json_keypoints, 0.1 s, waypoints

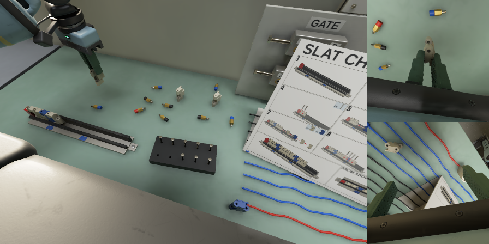R 338 -574 156, 1 1 -100, -86 51 0, 110. L 508 403 132, 1 0 -100, 23 97 0, 13. Base. Head 17 54. Camera 189 22 434, 56 17 -81, 30 -95 0
{"right": {"points": [336.5, -575.5, 276.3, 393.4, -607.5, 156.4, 281.6, -541.1, 156.2]}, "left": {"points": [506.8, 403.5, 252.4, 511.6, 419.6, 132.4, 503.9, 387.3, 132.4]}, "base": [0.0, 0.0, 0.000], "head": [0.302, 0.949]}

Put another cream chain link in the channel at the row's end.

{"right": {"points": [336.4, -575.4, 276.3, 393.3, -607.5, 156.5, 281.5, -541.1, 156.2]}, "left": {"points": [455.1, 415.8, 250.4, 460.0, 424.0, 130.4, 449.9, 406.5, 130.5]}, "base": [-0.2, 0.2, 0.000], "head": [0.301, 0.947]}
